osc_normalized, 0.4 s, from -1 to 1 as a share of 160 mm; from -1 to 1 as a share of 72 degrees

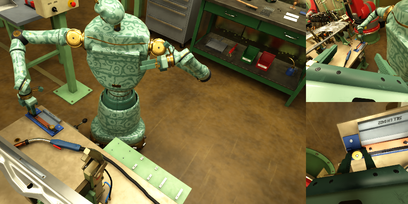R 387 -478 723, 1 -1 -100, 52 85 0, 36. L 363 166 1129, 10 -95 -29, -91 3 -41, 110. Base. Camera 1319 173 1824, -71 5 -70, -4 99 11

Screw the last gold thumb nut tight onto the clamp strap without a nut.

[0.000, 0.001, -0.002, 0.000, 0.000, 0.002, 1.00, 0.000, 0.000, 0.000, 0.000, 0.000, 0.000, -1.00, 0.000, 0.000, 0.000]
